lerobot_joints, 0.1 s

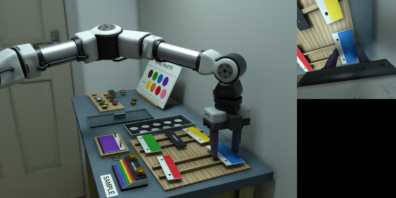R joints -23 99 102 75 78 81 -142, 838 -141 30, 0 0 -100, 100 3 0, 53. Torso joints 571. Base. Camera 460 -749 407, 26 91 -31, 96 -28 -2
{"j1.pos": -23.4, "j2.pos": 99.2, "j3.pos": 101.9, "j4.pos": 75.2, "j5.pos": 78.2, "j6.pos": 81.0, "j7.pos": -141.5, "grip.pos": 48, "t1.pos": 571.3, "forward.pos": 0.0, "left.pos": 0.0, "turn_left.pos": 0.0}

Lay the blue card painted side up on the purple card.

{"j1.pos": -24.2, "j2.pos": 100.2, "j3.pos": 101.0, "j4.pos": 76.3, "j5.pos": 77.6, "j6.pos": 81.9, "j7.pos": -139.3, "grip.pos": 41, "t1.pos": 571.3, "forward.pos": 0.0, "left.pos": 0.0, "turn_left.pos": 0.0}
